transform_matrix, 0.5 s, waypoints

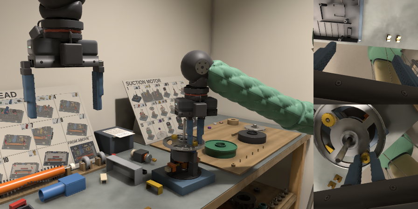R 486 34 963, 0 -1 -100, -46 -89 1, 17. L 457 407 1106, 0 0 -100, 0 -100 0, 110. Base. Camera -29 580 1204, 77 -61 -18, -62 -79 1
right matrix: 0.890 -0.456 -0.001 0.486 -0.456 -0.890 -0.009 0.034 0.003 0.009 -1.000 0.963; gripper: 0.017
left matrix: 1.000 0.000 -0.002 0.457 0.000 -1.000 0.000 0.407 -0.002 0.000 -1.000 1.106; gripper: 0.110
base: 0.000 0.000 0.000

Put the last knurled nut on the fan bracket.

right matrix: 0.314 -0.949 0.001 0.487 -0.949 -0.314 -0.002 0.034 0.003 0.000 -1.000 0.963; gripper: 0.032
left matrix: 1.000 0.000 -0.002 0.456 0.000 -1.000 -0.001 0.407 -0.002 0.001 -1.000 1.107
